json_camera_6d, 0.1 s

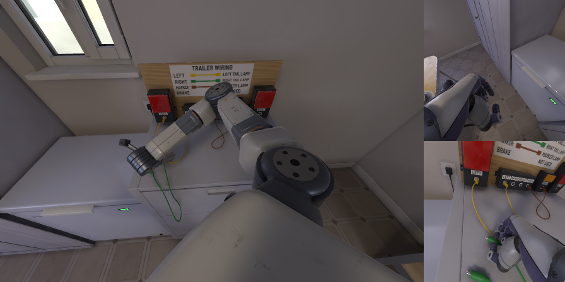R -238 87 655, -33 52 79, 47 -63 61, 1, tips 18 35 106, 19 57 107, 7 44 64, -10 41 57, -22 41 52. L -548 334 195, 14 38 92, 99 -8 -12, 10, tips 17 -29 107, 17 -65 108, 7 -44 74, -10 -40 66, -21 -39 60. Base. Head -53 46. Camera 547, 0 -70 -72
{"right": {"position": [-0.238, 0.087, 0.655], "rotation": [-0.817, -0.576, 0.036, 0.474, -0.634, 0.611], "gripper": 0.001, "thumb": [0.018, 0.035, 0.106], "index": [0.019, 0.057, 0.107], "middle": [0.007, 0.044, 0.064], "ring": [-0.010, 0.041, 0.057], "little": [-0.022, 0.041, 0.052]}, "left": {"position": [-0.548, 0.334, 0.195], "rotation": [-0.024, -0.924, 0.382, 0.990, -0.077, -0.122], "gripper": 0.010, "thumb": [0.017, -0.029, 0.107], "index": [0.017, -0.065, 0.108], "middle": [0.007, -0.044, 0.074], "ring": [-0.010, -0.040, 0.066], "little": [-0.021, -0.039, 0.060]}, "base": [0.000, 0.000, 0.000], "head": [-0.923, 0.799]}

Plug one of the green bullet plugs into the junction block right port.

{"right": {"position": [-0.206, 0.053, 0.661], "rotation": [-0.735, -0.665, 0.130, 0.620, -0.582, 0.526], "gripper": 0.000, "thumb": [0.018, 0.037, 0.104], "index": [0.020, 0.053, 0.105], "middle": [0.007, 0.045, 0.063], "ring": [-0.010, 0.041, 0.057], "little": [-0.021, 0.041, 0.051]}, "left": {"position": [-0.548, 0.334, 0.195], "rotation": [-0.024, -0.924, 0.383, 0.990, -0.076, -0.122], "gripper": 0.010, "thumb": [0.017, -0.029, 0.107], "index": [0.018, -0.065, 0.108], "middle": [0.007, -0.044, 0.074], "ring": [-0.010, -0.040, 0.066], "little": [-0.021, -0.039, 0.060]}, "base": [0.000, 0.000, 0.000], "head": [-0.923, 0.798]}
